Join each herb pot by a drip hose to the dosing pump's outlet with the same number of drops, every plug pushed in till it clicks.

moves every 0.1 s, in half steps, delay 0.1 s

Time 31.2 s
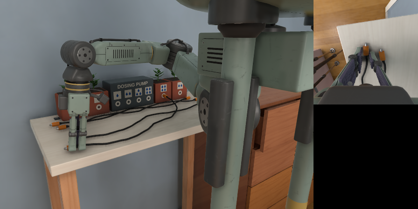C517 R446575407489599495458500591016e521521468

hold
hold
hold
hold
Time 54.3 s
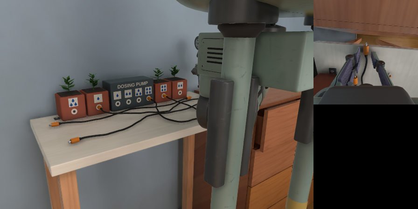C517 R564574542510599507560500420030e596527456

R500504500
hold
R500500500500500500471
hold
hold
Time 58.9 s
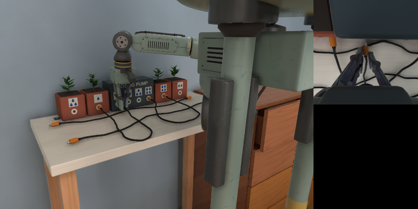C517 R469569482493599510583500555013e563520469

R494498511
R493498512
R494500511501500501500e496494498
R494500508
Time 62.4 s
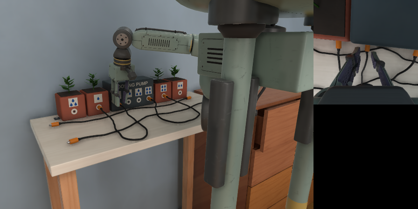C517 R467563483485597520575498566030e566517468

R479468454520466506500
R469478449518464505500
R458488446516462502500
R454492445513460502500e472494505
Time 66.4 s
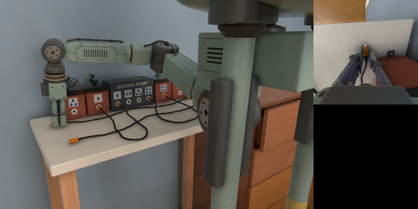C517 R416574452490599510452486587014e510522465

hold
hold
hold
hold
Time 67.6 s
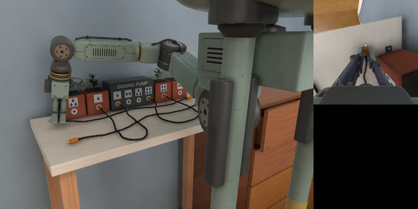C517 R417571451477596515469478593014e516521467

R512476489495532524500e541484506
R516478488492534521500
R522480488491534520500
R524484488490534515500
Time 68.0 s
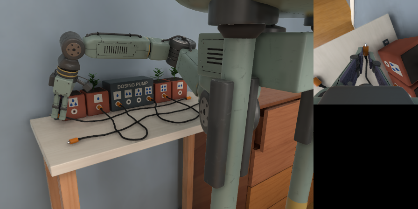C517 R420565448464591519499480598014e526518469

R527486488487534512500
R530490488486536511500
R531494493486536508500e527492502
R533498500486538505500e525490501
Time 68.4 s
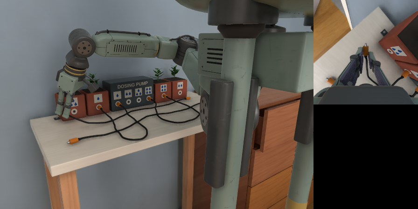C517 R427563446462590520525490596014e533517470

R531500504484538504500e523494501
R528504515484536501500e520498501
R522506523484536498500e513502502
R516508529485536495500e503502500
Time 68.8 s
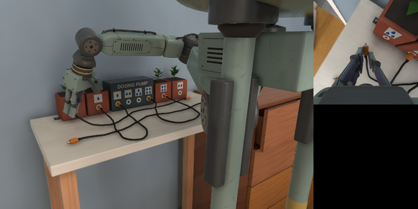C517 R432563448465592520547499588014e536516470

R509510527483536491500
R503512527483534488500
R498512524483532485500
R495512521482530481500
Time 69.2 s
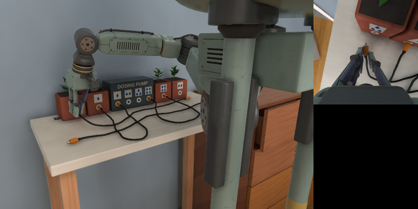C517 R433566453476596516567505574014e535517470

R492510518481528480500
R492508515485524481500
R493506512488520484500
R496504507491514487500
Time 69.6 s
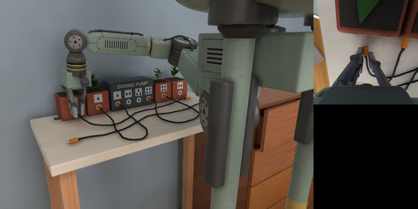C517 R432568457492599507581502559014e526518469

R497504506495508491500
R500502503499504496500e489496497
Re497492497
hold
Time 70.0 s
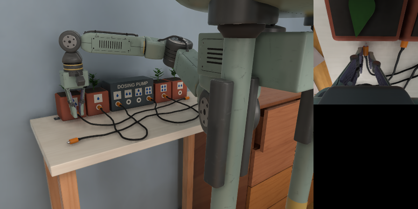C517 R431568458497600504584500554014e522518468

hold
R494500505
R491500511
R490500512
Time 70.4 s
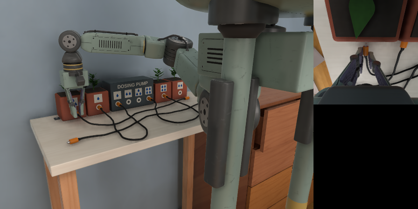C517 R431568459497600504584500554014e522518468

R493500510
R494500508
R495500510501500501500
R494500511
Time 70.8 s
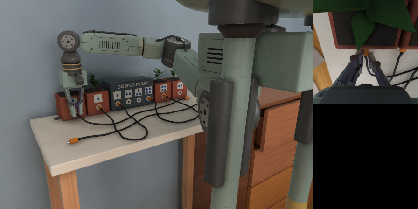C517 R429568461497600504584500555014e520518467

R494500511501500501500
R493500512
R490500515504500502500
R490502518506500503500
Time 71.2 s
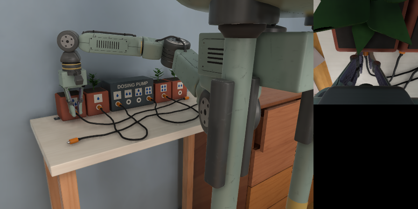C517 R429568462498600504584500555013e519519467

R488502519
R485502522505500506500
R484502526
hold
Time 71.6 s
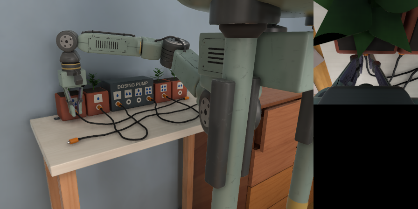C517 R428568463498600504583499555013e519519467

hold
R494500508504502504500
R499500499503500503500
R500500497e508492500
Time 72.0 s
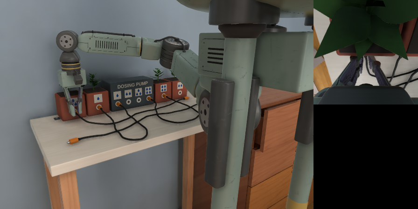C517 R428568463498600504583500555013e519519467

R500500497501500501500
hold
hold
R501500499500500500516
hold
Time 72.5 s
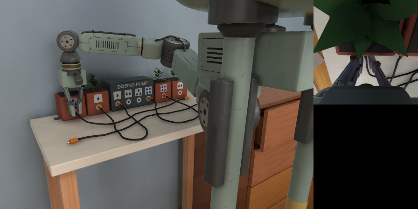C517 R428568463497600505583500555013e519518467

hold
R500500500
hold
hold
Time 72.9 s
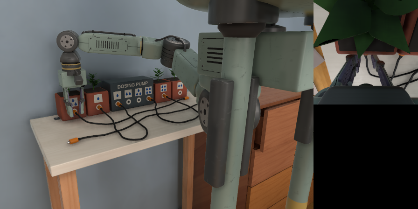C517 R428568462497600505583500555030e519518467

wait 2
R504490496503504506500
R512478492505508509500
R524464488508514514500
R536458488511518520500
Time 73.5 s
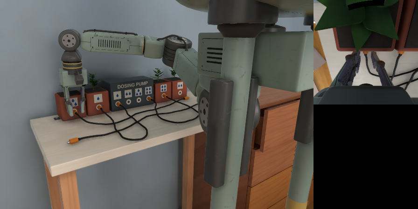C517 R430565461493599508585502552030e525516468

R557462502511522523500e590492511
R576468517512526524500e610512515
R592480534511530523500e623520511
R599488541508532520500e627512498
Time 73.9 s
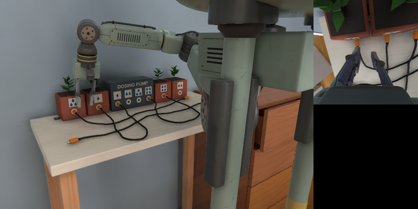C517 R442558463479596518592513538030e546516470

R607494547507536516500e626508488
R606498549507536513500e618508480
R610500553504536510500e613512474
R607498553501536507500e600512469
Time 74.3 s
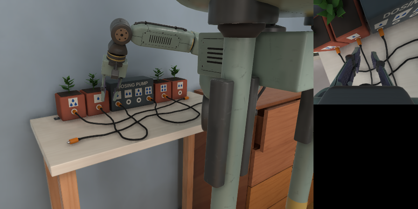C517 R464557472473592530596523515030e571518466

R606498554500536503500e589510466
R604500556499536501500e580510463
R601502558499536501500e573508461
R601502564499536501500e566512463
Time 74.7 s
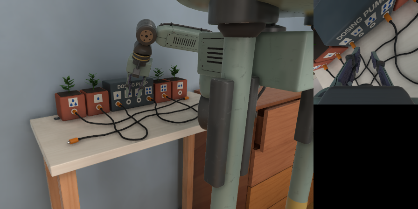C517 R483556482477591535596526494030e585520461

R600504571497536500500e562512464
R595504572496536501500e548512469
R592506575494536503500e542498466
R592506578493536504500e536496469
